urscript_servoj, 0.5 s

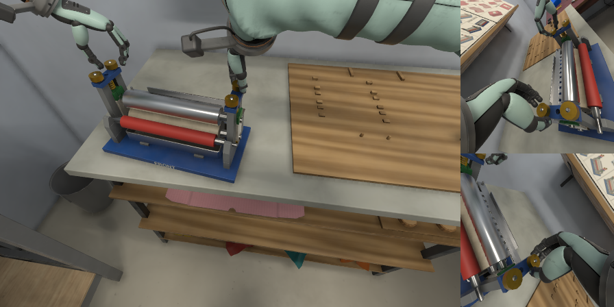R joints 120 46 -76 98 104 -101 105, 582 -14 172, 2 -5 -100, 99 10 1, 14, tips 6 29 103, 20 56 105, 3 55 105. L joints 96 61 -46 60 139 -103 -10, 663 254 175, 0 -1 -100, -42 91 -1, 31, tips 12 -17 104, 18 -61 105, 3 -60 105. Torso joints 127. Base. Head 0 34. Camera 233 2 403, 62 0 -78, 0 -100 0
servoj([2.0996, 0.8050, -1.3186, 1.7107, 1.8090, -1.7671, 1.8277]) # right
rq_move(209) # right
set_thumb([0.006, 0.029, 0.103]) # right
set_index([0.020, 0.056, 0.105]) # right
set_middle([0.003, 0.055, 0.105]) # right
servoj([1.6792, 1.0675, -0.8104, 1.0417, 2.4293, -1.7949, -0.1823]) # left
rq_move(158) # left
set_thumb([0.012, -0.017, 0.104]) # left
set_index([0.018, -0.061, 0.105]) # left
set_middle([0.003, -0.060, 0.105]) # left
set_torso([0.127])
set_base([0.000, 0.000, 0.0000])
set_head([0.0002, 0.6008])

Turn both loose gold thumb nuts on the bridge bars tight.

servoj([2.3955, 0.5358, -1.7187, 1.3729, 2.3107, -2.1072, 2.6752]) # right
rq_move(255) # right
set_thumb([0.020, 0.058, 0.087]) # right
set_index([0.017, 0.034, 0.096]) # right
set_middle([0.004, 0.046, 0.102]) # right
servoj([1.6798, 1.0623, -0.8109, 1.0301, 2.4290, -1.7968, -0.1881]) # left
set_thumb([0.013, -0.017, 0.104]) # left
set_base([0.000, 0.000, -0.0006])
